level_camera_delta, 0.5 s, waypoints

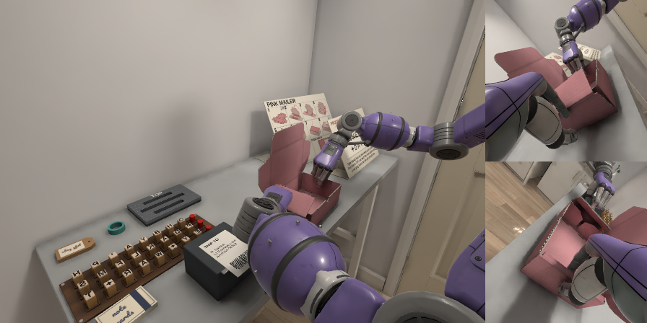R 269 404 757, -13 99 11, -67 -1 -74, 0, tips 15 41 122, 16 60 123, 7 45 63, -10 44 55. L 102 391 551, 12 85 51, -38 51 -77, 11, tips 15 -28 125, 15 -65 125, 6 -43 74, -10 -40 66. Base. Camera 449, 0 39 92, 100 -1 0

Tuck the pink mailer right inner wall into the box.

R500500500t505533481i506470484m500500500 L515488527511528494503t500501500i500496500m500500500r500500500
